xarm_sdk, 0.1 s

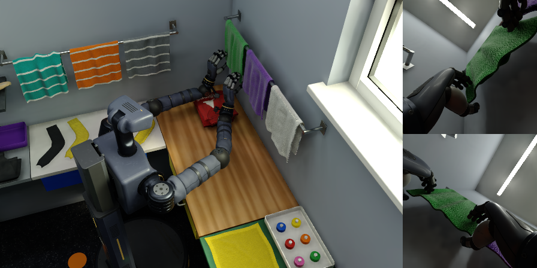R 736 122 1117, 92 9 39, -40 37 84, 49, tips 15 15 125, 21 79 125, 4 79 125, -12 80 122, -28 80 109. L 797 304 1112, 91 -2 42, 42 -1 -91, 50, tips 15 -14 124, 21 -80 126, 5 -80 126, -13 -80 122, -27 -83 111. Base. Camera -321 -1085 2397, 39 57 -73, 82 -57 -1
right.set_servo_cartesian([736.1, 121.5, 1117.2, 65.0, 22.0, 85.7])
right.set_gripper_position(432)
right.move_thumb(14.9, 15.1, 124.6)
right.move_index(21.0, 78.6, 125.2)
right.move_middle(4.0, 79.2, 125.1)
right.move_ring(-12.3, 80.1, 121.8)
right.move_little(-27.8, 80.1, 109.0)
left.set_servo_cartesian([797.0, 304.4, 1112.2, -65.0, -0.1, -91.4])
left.set_gripper_position(446)
left.move_thumb(14.9, -14.2, 124.4)
left.move_index(21.1, -79.6, 125.6)
left.move_middle(4.5, -79.6, 125.5)
left.move_ring(-12.6, -79.8, 121.8)
left.move_little(-26.6, -83.0, 110.8)
base.move(0.0, 0.0, 0.0)

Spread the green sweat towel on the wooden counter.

right.set_servo_cartesian([736.1, 121.6, 1117.2, 65.0, 22.0, 85.7])
right.set_gripper_position(359)
right.move_thumb(14.9, 19.1, 124.6)
right.move_index(21.0, 73.6, 125.2)
right.move_middle(4.0, 74.1, 125.1)
right.move_ring(-12.3, 75.0, 121.8)
right.move_little(-27.8, 73.9, 109.0)
left.set_servo_cartesian([796.8, 304.3, 1112.0, -65.0, -0.1, -91.4])
left.set_gripper_position(372)
left.move_thumb(14.9, -18.2, 124.3)
left.move_index(21.1, -74.5, 125.6)
left.move_middle(3.5, -74.5, 125.5)
left.move_ring(-12.6, -74.7, 121.8)
left.move_little(-27.6, -86.4, 108.7)
